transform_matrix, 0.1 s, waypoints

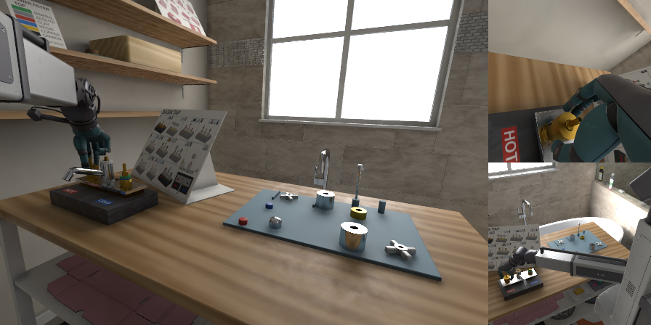R 526 594 98, 0 -1 -100, 63 77 -1, 44, tips 15 18 122, 23 76 123, 6 77 123, -9 31 77, -18 32 68. Base. Camera 201 -141 273, 83 52 -22, 54 -84 3
matrix: -0.774 0.633 0.002 0.526 0.633 0.774 -0.009 0.594 -0.008 -0.006 -1.000 0.098; gripper: 0.044; thumb: 0.015 0.018 0.122; index: 0.023 0.076 0.123; middle: 0.006 0.077 0.123; ring: -0.009 0.031 0.077; little: -0.018 0.032 0.068
base: 0.000 0.000 0.000

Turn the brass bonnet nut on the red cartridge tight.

matrix: -0.904 0.427 -0.003 0.527 0.427 0.904 -0.005 0.594 0.000 -0.005 -1.000 0.099; index: 0.024 0.077 0.123; little: -0.018 0.032 0.071
base: -0.001 -0.001 0.000
